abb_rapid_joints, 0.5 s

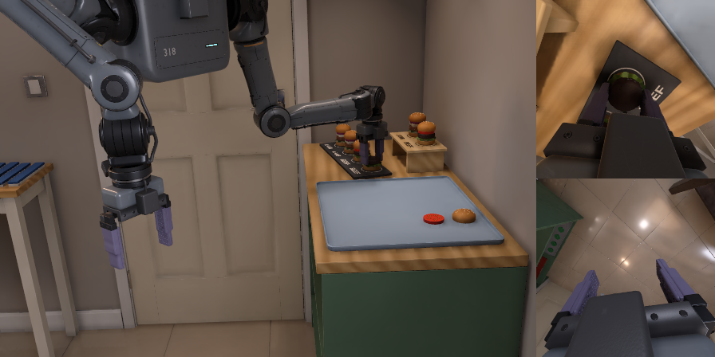R joints -46 123 10 122 -44 0 138, 353 -402 1046, 0 0 -100, 0 -100 0, 94. L joints -1 8 56 92 35 -100 -111, 210 633 908, 0 0 -100, -34 -94 0, 51. Torso joints 584. Base. Camera 1095 -907 1460, -62 71 -33, 76 64 -6
T_ROB_R: MoveAbsJ [-46.0,123.1,9.7,121.6,-44.0,0.2,138.3], vmax, fine, tool0;
T_ROB_R: g_MoveTo 94.0;
T_ROB_L: MoveAbsJ [-1.1,8.3,55.8,91.8,35.2,-99.7,-110.9], vmax, fine, tool0;
T_ROB_L: g_MoveTo 50.9;
Set_torso [583.7];
Set_base [0.0,0.0,0.0];

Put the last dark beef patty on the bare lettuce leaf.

T_ROB_L: MoveAbsJ [-1.1,8.3,55.8,91.8,35.2,-99.7,-110.8], vmax, fine, tool0;
T_ROB_L: g_MoveTo 66.9;
Set_base [0.0,0.1,0.0];
